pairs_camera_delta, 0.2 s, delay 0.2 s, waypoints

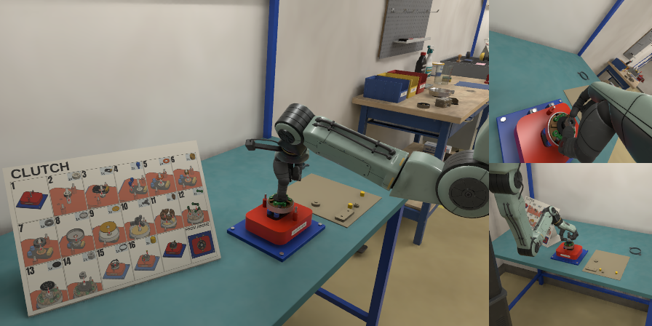R 101 80 1005, -2 92 39, 13 -38 91, 12, tips 23 33 129, 24 76 131, 8 54 76, -13 52 68. Base. Camera 587, 3 -92 -39

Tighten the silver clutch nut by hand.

position x=-1 y=+0 z=+2 rotation rx=+1.0 ry=-29.2 rz=-12.0 grip=+1 thumb thumb_x=-1 thumb_y=+0 thumb_z=-1 index index_x=+0 index_y=+4 index_z=-1 middle middle_x=+0 middle_y=-1 middle_z=+13 ring ring_x=+0 ring_y=-2 ring_z=+11 | base forward=+0 left=+0 turn_left=+0.0
